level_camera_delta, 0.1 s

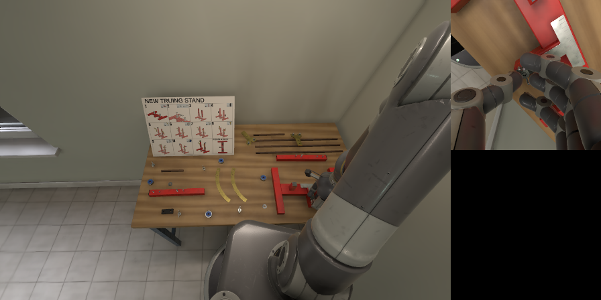R 381 780 274, 0 100 0, 59 0 80, 8, tips 0 -17 176, 30 1 172, 0 15 178, -30 2 172. Base. Camera 860, 0 83 55, 100 0 0

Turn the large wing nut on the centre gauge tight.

R499509500500499500500t500500500i500501500m500500500r500500500 B500500500
